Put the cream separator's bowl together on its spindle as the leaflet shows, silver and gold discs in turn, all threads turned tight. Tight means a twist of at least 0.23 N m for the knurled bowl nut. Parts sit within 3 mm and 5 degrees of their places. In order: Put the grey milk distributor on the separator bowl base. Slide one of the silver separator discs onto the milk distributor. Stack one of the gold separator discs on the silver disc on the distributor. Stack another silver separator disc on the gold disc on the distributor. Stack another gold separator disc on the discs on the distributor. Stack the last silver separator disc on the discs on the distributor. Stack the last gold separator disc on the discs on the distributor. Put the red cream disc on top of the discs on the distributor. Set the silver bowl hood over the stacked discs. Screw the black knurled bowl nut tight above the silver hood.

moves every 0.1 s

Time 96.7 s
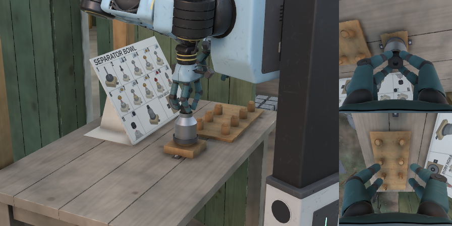C519 R538615677500600500411500546060t519462631i519538631m481538631r481462631e612544683 L513627628501600500446500416016t519517631i519485630m481484631r481516630e459541584

L500499498500449500500t500507501i500490502m500491501r500509502e500501500
L500499499500439500500t500502500i500495501m500496500r500504501
L500499499500434500500i500499500r500501500
L500500499501431500500m500501500
L500500499501431500500
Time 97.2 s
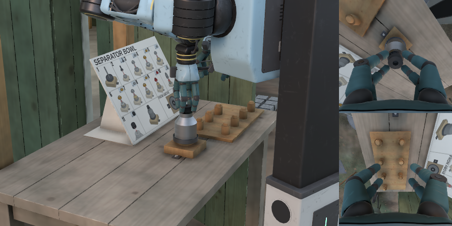C519 R538615677500600500411500546060t519462631i519538631m481538631r481462631e612544683 L513627628501600500535500406026t519521631i519479631m481479631r481521631e458543583

L500500499500430500500
L500500498500430500500e498503498
L500499499500430500500
L500499499500431500500
L500499499500431500500
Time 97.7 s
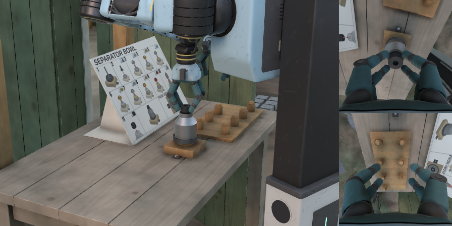C519 R538615677500600500411500546060t519462631i519538631m481538631r481462631e612544683 L513627628501600500598499482026t519521631i519479631m481480631r481521631e458544582

L500500498500431500500
L500500498500430501500
L501500499500430501500e500505500
L501500499500430500500
L501500499500431500500
